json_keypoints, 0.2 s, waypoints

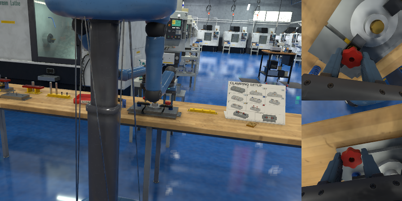R 392 -273 128, 0 0 -100, 0 100 0, 43. L 530 -79 108, 0 0 -100, -86 -51 0, 43. Base. Camera -1271 -473 600, 95 18 -27, 21 -98 5
{"right": {"points": [392.1, -273.7, 248.3, 392.1, -304.5, 128.2, 392.0, -241.8, 128.5]}, "left": {"points": [530.3, -79.6, 227.7, 503.5, -95.1, 107.6, 557.5, -63.2, 107.8]}, "base": [0.0, 0.0, 0.000]}

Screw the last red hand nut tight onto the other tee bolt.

{"right": {"points": [391.7, -272.7, 249.0, 391.5, -299.0, 129.0, 391.2, -246.5, 129.0]}, "left": {"points": [529.3, -78.6, 220.7, 507.2, -91.7, 100.6, 552.7, -64.9, 100.9]}, "base": [0.0, -0.1, 0.000]}
